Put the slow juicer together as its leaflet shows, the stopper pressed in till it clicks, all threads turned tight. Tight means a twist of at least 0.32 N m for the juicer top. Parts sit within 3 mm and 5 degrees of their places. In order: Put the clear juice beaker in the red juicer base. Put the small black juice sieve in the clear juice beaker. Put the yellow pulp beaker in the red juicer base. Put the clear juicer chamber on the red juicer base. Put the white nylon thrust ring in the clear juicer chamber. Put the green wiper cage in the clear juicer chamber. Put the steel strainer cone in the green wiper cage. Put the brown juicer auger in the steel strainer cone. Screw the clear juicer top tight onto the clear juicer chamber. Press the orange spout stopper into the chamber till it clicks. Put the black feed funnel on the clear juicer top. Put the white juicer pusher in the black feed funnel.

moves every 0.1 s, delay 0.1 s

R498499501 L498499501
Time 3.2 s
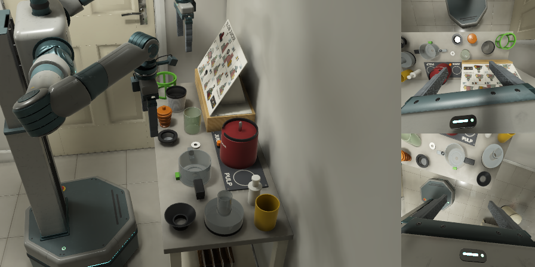C539 R458713525500600500527500404128e398660467 L483705644500600500473500596128e437646716

B501496498
B503486494
B506473488
B509460483
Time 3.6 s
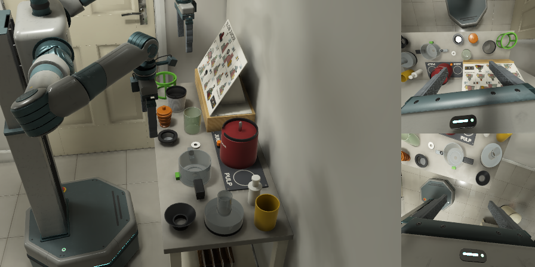C539 R459712520500600499525499403128e398660461 L485704639500600499475501597128e441646709

B511451479
L501500495 B512446477
R499500498 B512445476
B511448477
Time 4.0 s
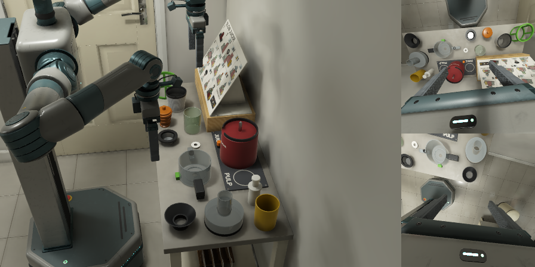C539 R463714491500600500519501402128e398660438 L497705607500600500481499598128e457646682

B510455480
B508465485
B505478490
hold
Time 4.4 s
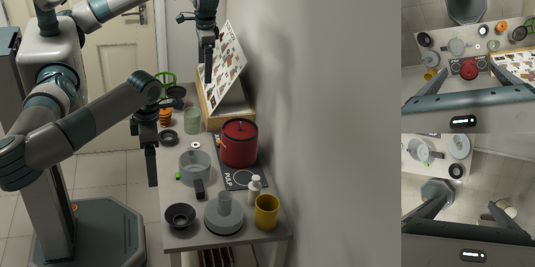C539 R464714471500600501514501401128e397659422 L504705586500600501486499599128e467646664

hold
hold
hold
hold
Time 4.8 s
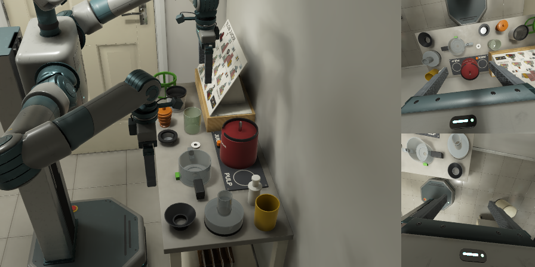C539 R463713473500600500514500401128e396660422 L503704588500600500486500599128e467646664

hold
hold
hold
hold
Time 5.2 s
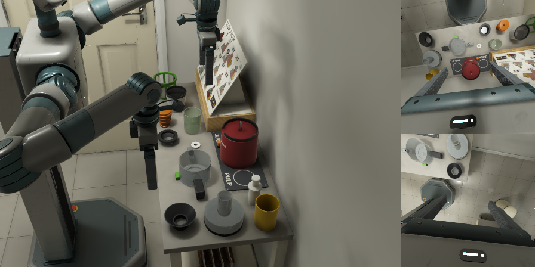C539 R464714471500600500514500401128e396660422 L503705586500600500486500599128e467646663

hold
hold
hold
hold
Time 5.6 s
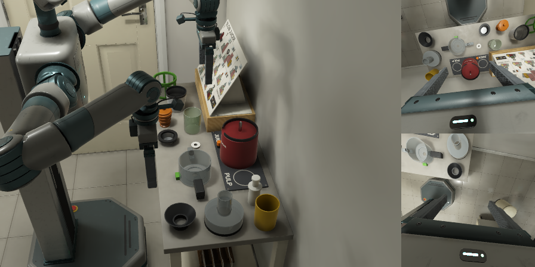C539 R464713472500600500514500401128e396660422 L503705586500600500486500599128e467646663

R499500501
R501501501501501500500
R504504499502503500500
R509508497504505499500e505519496
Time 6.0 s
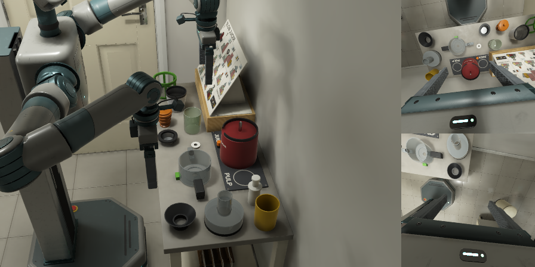C539 R464714472500600501513501401128e397660422 L503705586500600500486500599128e467646663

R513512496506507499500e508524496
R518516496507508499500e512532495
R522520496508509500500e514535495
R526524498508510500500e519540496
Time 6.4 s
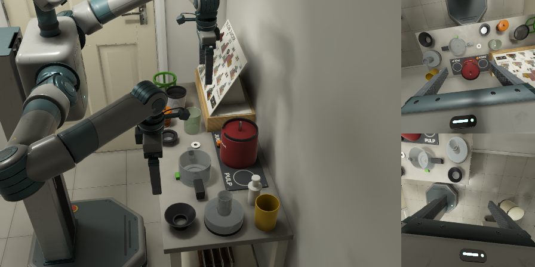C539 R470718470501600508505508400128e399668420 L503705586500600500486500599128e467646663

R531528500508511500500e524543498
R535531503508511501500e529546500
R539534506508511502500e533548503
R542536510508511502500e539546507 Le501500497
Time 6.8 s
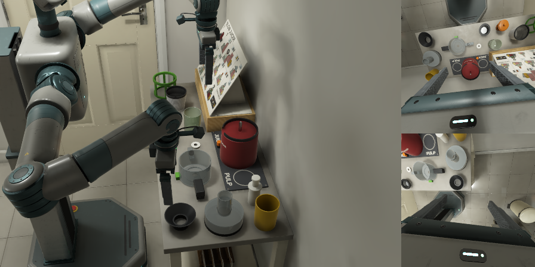C539 R480728470501598517494517402128e406681420 L503705586500600500486500599128e467646663

R545538515507511503500e544544510
R548538520505510503500e549541515
R550537524503508504500e554534519
R551535528501507504500e556530523
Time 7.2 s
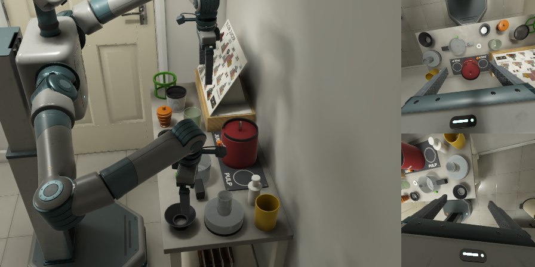C539 R495740475499597525482524405128e420694423 L503705586500600500486500599128e467646663

R551532530499506503500e558523527
R551528532497505502500e559515530
R550524532495505502500e559508533
R548519531493504501500e556503534
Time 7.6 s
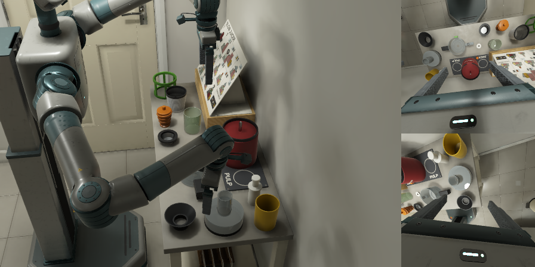C539 R511750484496597523475522405128e438700432 L503705586500600500486500599128e467646663

R546514529491504500500e552497534
R543509527490503499500e548493534
R540504524490503499500e545488534
R536500520490503498500e540485532
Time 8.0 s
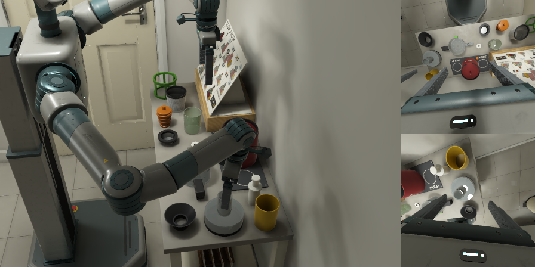C539 R525754492496599514472512405128e454698442 L503705586500600500486500599128e467646663

R532497516490502498500e533486529
R527496513491502497500e529485526
R522495510492502497500e523488522
R518495508493501497500e518488518
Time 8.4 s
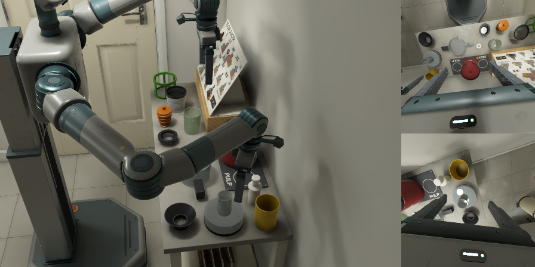C539 R535754496498600504470504405128e463694450 L503705586500600500486500599128e467646663

R512494506495501498500
R507495503
R503497502
hold
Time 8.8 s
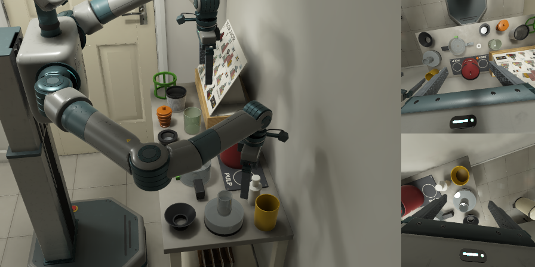C539 R538753498500600500469500405128e466691453 L503705586500600500486500599128e467646663

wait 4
R498498501
R497497502
hold
hold
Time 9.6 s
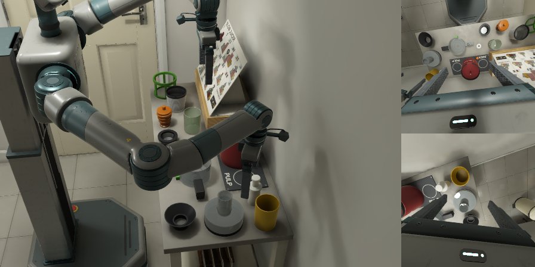C539 R538752498500600500469500405128e466691453 L503705586500600500486500599128e467646663

hold
R501502502500501500500 L498503504500499500500
R506506503500502500500 L497508508500498500500
R514514506500505500500 L495517516500495500500
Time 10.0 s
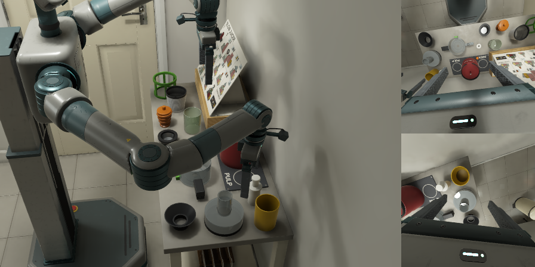C539 R539753498500600500468500405128e466691453 L503705587500600500485500599128e467647664

R522521510500507500497 L493527524500492500500
R531531513500510500500 L491538533500489500500
R537538515500512499488 L489547540500487500500
R537541515499511499500 L487553544500485500500
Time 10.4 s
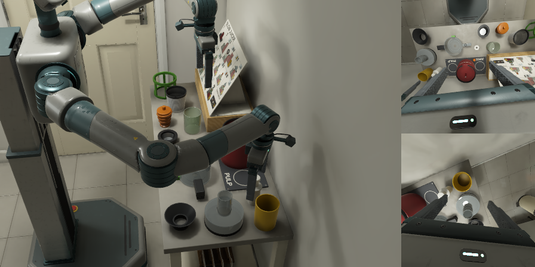C539 R547761501499600501460500409114e472695461 L501716595500600500475500597128e466651673

R532540513499510499494 L486557546500484500500
R522534509499507499500 L486557546500484500500e491529544
R513526505 L486558546500484500492e489530544
R505518502 L486557546500484500500e488530541
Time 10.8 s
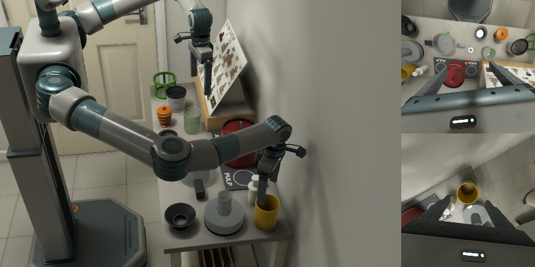C539 R556773504499600500452499412108e478700470 L498734609500600500459500591120e464660687

R501511501500501499500 L485557546500484500492e486533542
L486557547500484500500e485532539
L486558547500484500492
R499500501 L486559547500484500500
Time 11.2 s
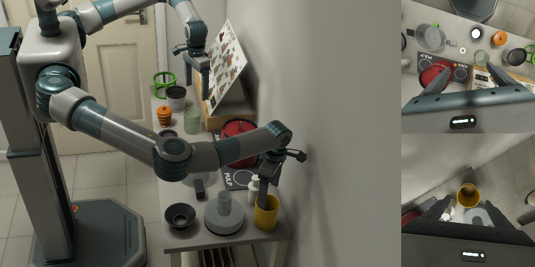C539 R556776504500600500451500413108e478702471 L494752623500600500444500583104e459670700

L487558545500484500500
L488555540500486500500
L489550533500488500500
L492541523500492500500
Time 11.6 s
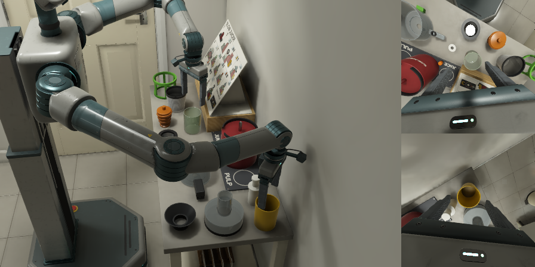C539 R556776505500600500451500413108e478702471 L491769636500600500432500573104e454680710

L495532515
L497521507
L498513503
L499506501
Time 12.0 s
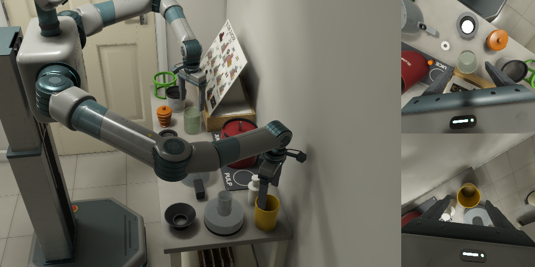C539 R556776504500600500451500413108e478702471 L490778640500600500429500570104e452686712

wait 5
L498499501
hold
hold
hold
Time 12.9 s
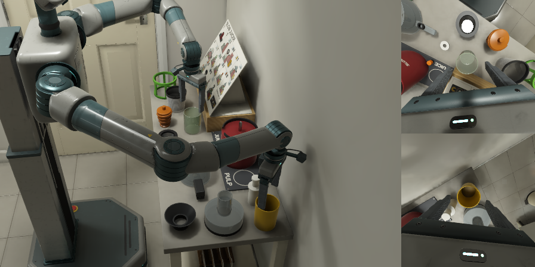C539 R556776504500600500451500413108e478702471 L490779640500600500429500570104e452686712

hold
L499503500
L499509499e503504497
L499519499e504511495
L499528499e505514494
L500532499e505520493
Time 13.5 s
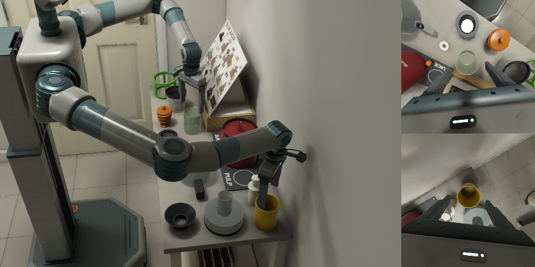C539 R556776504500600500451500413108e478702471 L490782640500600500429500570104e453688711

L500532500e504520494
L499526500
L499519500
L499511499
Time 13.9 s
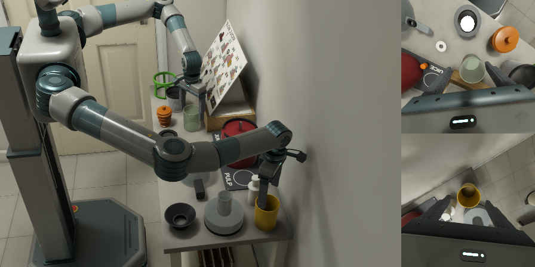C539 R556776504500600500451500413108e478702471 L490792640500600500429499570104e454693710

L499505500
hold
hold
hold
